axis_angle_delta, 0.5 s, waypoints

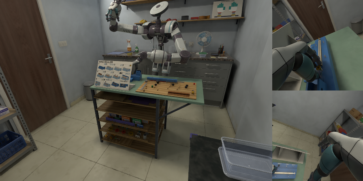R 650 -221 1494, 0 0 -100, 100 0 0, 119, tips 21 -14 152, 30 130 154, 6 130 155. L 611 -12 913, 2 -11 -99, -58 81 -10, 19, tips 21 -39 153, 34 -78 155, 9 -78 155. Base. Camera 1834 1043 1395, -70 -58 -41, -63 78 -4

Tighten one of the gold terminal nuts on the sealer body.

right position: -0.1 0.0 0.0; thumb: 0.0 0.0 0.0
left position: -0.3 -0.3 -0.1; rotation: 0.00 -0.01 1.00 40.1; gripper: 1.9; thumb: 0.0 0.1 0.0; index: 0.0 0.0 0.0; middle: 0.0 -0.1 0.0
base: 0.0 0.0 0.0
